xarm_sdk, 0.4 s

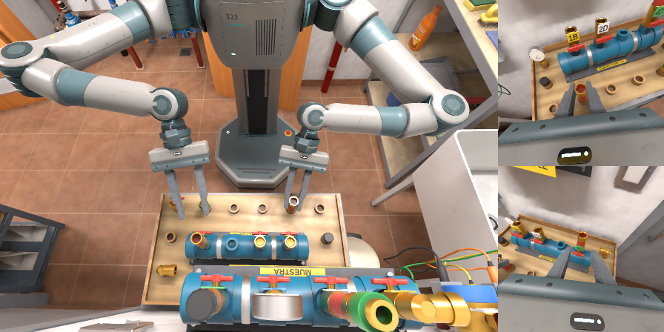R 680 -121 200, 75 17 -64, 22 -98 0, 49. L 619 135 83, 73 -13 -67, -18 -98 0, 26. Base. Camera 835 49 796, -43 -6 -90, -5 100 -4
right.set_servo_cartesian([680.3, -120.9, 199.8, -179.8, -50.1, 12.4])
right.set_gripper_position(323)
left.set_servo_cartesian([618.6, 135.3, 83.2, 179.7, -48.2, -10.0])
left.set_gripper_position(174)
base.move(0.0, 0.0, 0.0)

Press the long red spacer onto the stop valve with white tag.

right.set_servo_cartesian([612.1, -137.9, 116.8, -180.0, -49.3, 11.9])
left.set_servo_cartesian([628.5, 124.9, 145.3, 179.8, -48.2, -10.0])
left.set_gripper_position(110)
base.move(0.1, 0.1, 0.0)
